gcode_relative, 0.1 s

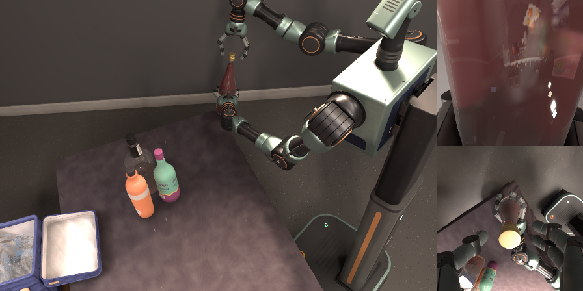R 676 1 320, 5 20 -98, -80 -58 -16, 62, tips 0 -40 145, 12 39 147, -12 39 147. L 715 11 125, 72 -69 -10, 69 70 18, 24, tips 0 26 143, 12 -15 143, -12 -15 143. Camera -261 962 1235, 50 -45 -74, -72 -69 -7

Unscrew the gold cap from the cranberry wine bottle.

T1 G91 G1 X-0.3 Y0.2 Z-0.3 A0.0 B0.0 C0.0 S62.1
T2 G91 G1 X-0.3 Y0.3 Z0.2 A0.0 B0.0 C0.0 S8.7
